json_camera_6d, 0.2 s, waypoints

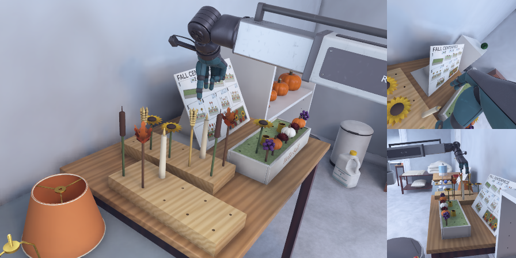R 33 -118 964, -8 90 43, 32 -38 87, 81, tips 15 -1 122, 24 95 122, 7 96 123, -8 32 78, -18 32 71. Base. Camera 579, 9 -90 -42
{"arm": {"position": [0.033, -0.118, 0.964], "rotation": [-0.945, -0.206, 0.253, 0.316, -0.384, 0.868], "gripper": 0.081, "thumb": [0.015, -0.001, 0.122], "index": [0.024, 0.095, 0.122], "middle": [0.007, 0.096, 0.123], "ring": [-0.008, 0.032, 0.078], "little": [-0.018, 0.032, 0.071]}, "base": [0.000, 0.000, 0.000]}

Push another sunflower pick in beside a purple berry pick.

{"arm": {"position": [-0.022, -0.116, 0.958], "rotation": [-0.968, -0.181, 0.172, 0.233, -0.402, 0.886], "gripper": 0.081, "thumb": [0.015, -0.001, 0.122], "index": [0.024, 0.095, 0.122], "middle": [0.007, 0.096, 0.123], "ring": [-0.008, 0.031, 0.077], "little": [-0.018, 0.032, 0.071]}, "base": [0.000, 0.000, 0.000]}
